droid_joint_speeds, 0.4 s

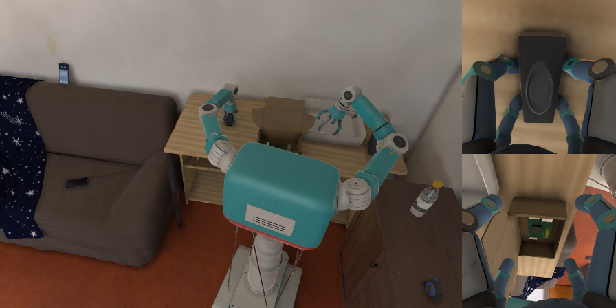R joints 90 43 -50 84 101 -98 -87, 498 -100 220, 0 31 -95, -87 48 15, 100, tips 0 -57 123, 57 0 123, 0 56 123, -56 0 123. L joints 73 56 -63 47 -94 88 -21, 592 465 16, 0 1 -100, 90 -44 0, 57, tips 0 37 123, 32 0 123, 0 -34 123, -34 0 123. Torso joints 385. Base. Camera -801 -102 1155, 67 27 -69, 39 -92 2

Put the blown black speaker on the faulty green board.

[0.00, 0.00, 0.00, 0.00, 0.00, 0.00, 0.00, 0.20, 0.000, 0.000, 0.000, 0.000, 0.000, 0.000, 0.000, 0.000, 0.000, 0.000, 0.000, 0.000, 0.01, 0.01, 0.00, 0.00, 0.00, 0.02, 0.00, 0.67, 0.000, 0.000, 0.000, 0.005, -0.003, 0.001, 0.000, -0.003, 0.003, -0.002, -0.003, 0.001, 0.000, 0.000, 0.000, 0.000]
